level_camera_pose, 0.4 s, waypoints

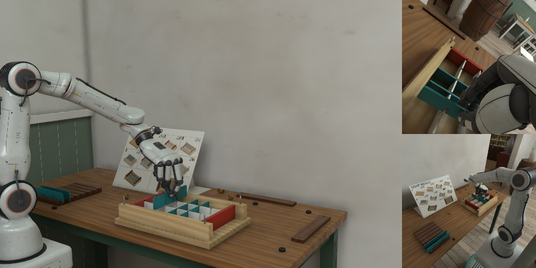R -115 446 1490, 6 100 -4, 80 -7 -59, 0, tips 22 57 176, 35 75 178, 9 76 178, -15 61 80, -31 59 72. Base. Camera 558, 0 16 99, 100 2 0
R471612623506600496580493441000t500500500i500500500m500500500r500500500l500500500 B500500500

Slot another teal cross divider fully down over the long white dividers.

R471613623506600496580493441000t504531487i495484493m498485493l501500500
